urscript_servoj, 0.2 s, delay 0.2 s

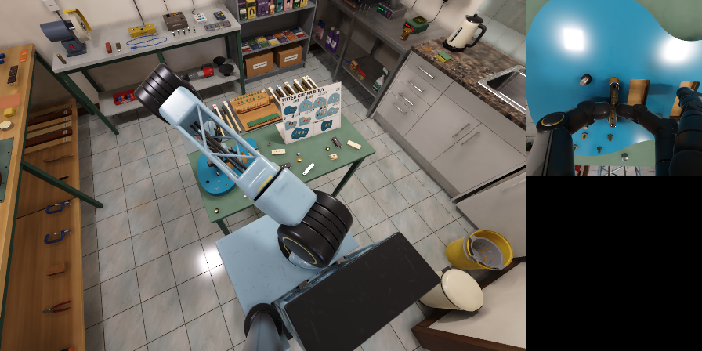R joints -24 71 -22 95 51 26 59, 707 67 66, -2 -3 -100, -3 -100 3, 6, tips 0 -17 158, 30 108 169, 0 12 160, -30 108 169. Torso joints 824. Camera -2 172 1118, 43 -23 -87, -48 -88 0
servoj([-0.4115, 1.2430, -0.3890, 1.6558, 0.8905, 0.4483, 1.0314])
rq_move(246)
set_thumb([0.000, -0.017, 0.158])
set_index([0.030, 0.108, 0.169])
set_middle([0.000, 0.012, 0.160])
set_ring([-0.030, 0.108, 0.169])
set_torso([0.824])

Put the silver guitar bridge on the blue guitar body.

servoj([-0.4075, 1.2519, -0.3840, 1.6498, 0.8927, 0.4427, 1.0293])
rq_move(255)
set_thumb([0.000, -0.015, 0.156])
set_middle([0.000, 0.009, 0.159])
